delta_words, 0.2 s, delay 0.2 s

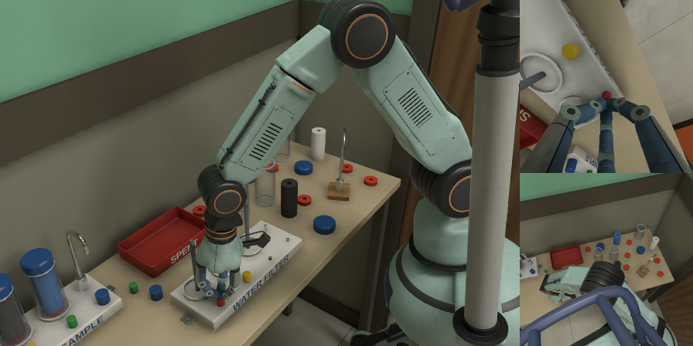R -98 733 696, -8 100 -1, -17 -2 -99, 0, tips 0 -7 147, 6 3 147, -7 4 147. Base. Camera 1619, -1 54 84, 100 2 0

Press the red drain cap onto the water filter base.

R left 1 down 18 tipaway 0t500507496i491495495m509495495 B500500500
